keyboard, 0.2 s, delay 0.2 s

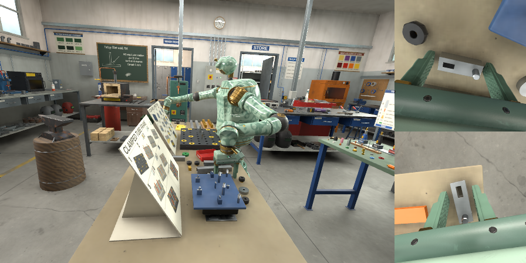R -342 407 1803, -32 95 -5, -19 -1 98, 38. L 149 410 733, 2 100 0, -98 2 -22, 79. Base. Camera 1264, 1 27 96, 100 -5 0

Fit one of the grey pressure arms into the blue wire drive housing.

R> x32 L> x34
